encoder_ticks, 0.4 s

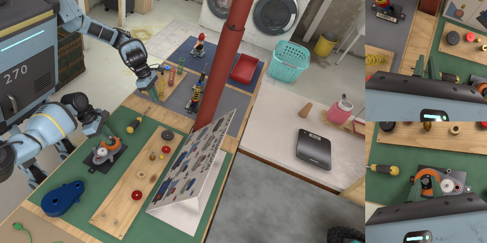R joints 83 21 -94 115 -143 80 77, 429 8 71, 51 20 -84, 37 -93 0, 26. L joints 49 49 -39 120 -141 90 50, 491 285 116, 51 2 -86, 6 -100 1, 12. Torso joints 498. Base. Camera 841 -521 884, -17 68 -71, 91 39 16
2990,2282,977,3354,417,2953,2928,26,2603,2605,1607,3410,449,3072,2622,12,498,0,0,2048

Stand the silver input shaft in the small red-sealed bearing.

3022,2282,992,3369,457,2971,2928,30,2602,2605,1607,3409,449,3072,2622,12,498,0,0,2048
